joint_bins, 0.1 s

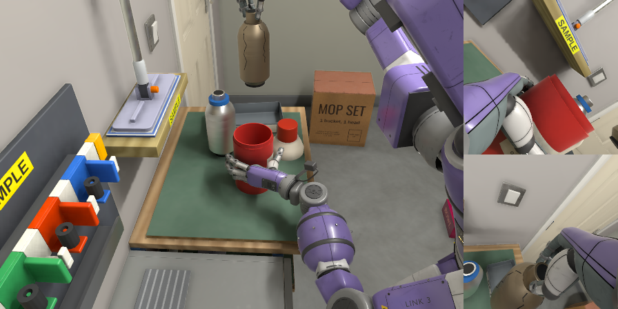R joints 26 108 39 77 -104 100 -143, 403 -586 1252, 0 1 -100, 64 -77 0, 30, tips 15 25 124, 20 69 126, 3 70 125, -13 64 122. L joints 72 -7 -86 88 -42 -44 171, 424 -345 952, 11 -99 0, -99 -11 0, 96, tips 15 27 114, 21 -121 115, 4 -121 116, -13 -122 112. Torso joints 391. Base. Camera 494 434 1575, -1 -78 -63, -100 5 -5

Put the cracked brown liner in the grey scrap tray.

123 129 125 114 128 120 120 40 128 128 128 128 128 128 128 128 128 128 128 128 128 128 128 128 128 128 128 255 128 128 128 128 128 128 128 128 128 128 128 128 128 128 128 128
